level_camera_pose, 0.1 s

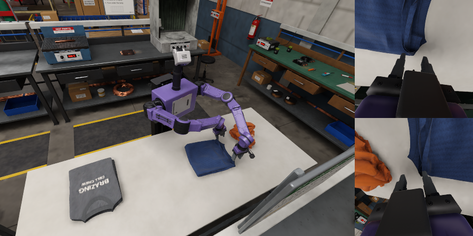R 421 1008 915, 31 94 15, -87 35 -35, 44. L 502 1006 712, 0 100 0, 94 -1 34, 44. Base. Camera 1909, 5 67 74, 100 -7 0
R605752479531594515413535465044 L625751428500600500594499534044 B500500500

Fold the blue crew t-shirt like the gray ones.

R605752478531594515413535466044 L625751427500600500595499532044
